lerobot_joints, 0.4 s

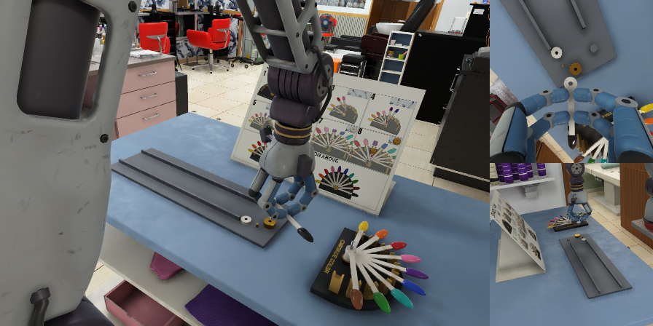R joints 4 14 124 0 42 25, 721 -31 78, 0 0 -100, 87 -49 0, 4, tips 18 -10 130, 18 10 130, -18 10 130, -18 -10 130. Torso joints 361. Base. Camera 267 -215 437, 76 45 -48, 54 -84 6
{"j1.pos": 4.4, "j2.pos": 14.2, "j3.pos": 124.0, "j4.pos": 0.3, "j5.pos": 41.9, "j6.pos": 25.0, "grip.pos": 3, "thumb_x.pos": 18.5, "thumb_y.pos": -9.7, "thumb_z.pos": 129.8, "index_x.pos": 18.4, "index_y.pos": 9.8, "index_z.pos": 129.9, "middle_x.pos": -18.4, "middle_y.pos": 9.8, "middle_z.pos": 130.3, "ring_x.pos": -18.4, "ring_y.pos": -10.0, "ring_z.pos": 130.4, "t1.pos": 361.2, "forward.pos": 0.0, "left.pos": 0.0, "turn_left.pos": 0.0}

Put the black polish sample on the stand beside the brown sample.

{"j1.pos": 16.5, "j2.pos": 14.9, "j3.pos": 122.5, "j4.pos": -0.1, "j5.pos": 42.6, "j6.pos": 53.8, "grip.pos": 0, "thumb_x.pos": 18.4, "thumb_y.pos": 3.2, "thumb_z.pos": 120.8, "index_x.pos": 18.4, "index_y.pos": -10.2, "index_z.pos": 115.8, "middle_x.pos": -18.4, "middle_y.pos": -10.3, "middle_z.pos": 116.3, "ring_x.pos": -18.4, "ring_y.pos": 10.9, "ring_z.pos": 115.5, "t1.pos": 361.2, "forward.pos": 0.0, "left.pos": 0.0, "turn_left.pos": 0.0}
